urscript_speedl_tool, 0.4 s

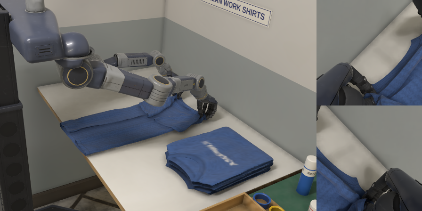R 269 869 1547, 0 100 0, 72 0 70, 0, tips 15 38 124, 21 52 126, 5 51 127, -12 47 122, -28 49 109. L 151 869 1724, 1 100 0, -94 1 -35, 0, tips 16 -38 124, 20 -52 126, 7 -52 126, -13 -47 122, -28 -49 109. Base. Camera 1692, 3 47 88, 100 -7 0

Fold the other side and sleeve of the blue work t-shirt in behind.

speedl(in_tool([-0.001, -0.001, 0.007, 0.00, 0.00, 0.00]), a=5) # right
rq_move(189) # right
set_thumb([-0.015, -0.144, 0.055]) # right
set_index([0.006, 0.113, 0.031]) # right
set_middle([-0.003, 0.089, 0.018]) # right
set_ring([-0.003, 0.069, 0.002]) # right
set_little([-0.001, 0.070, 0.003]) # right
speedl(in_tool([-0.001, 0.000, 0.007, 0.00, 0.00, 0.00]), a=5) # left
rq_move(188) # left
set_thumb([-0.013, 0.138, 0.053]) # left
set_index([0.005, -0.113, 0.028]) # left
set_middle([-0.001, -0.091, 0.019]) # left
set_ring([-0.001, -0.067, 0.003]) # left
set_little([-0.001, -0.063, 0.001]) # left
set_base([0.000, 0.000, 0.000])
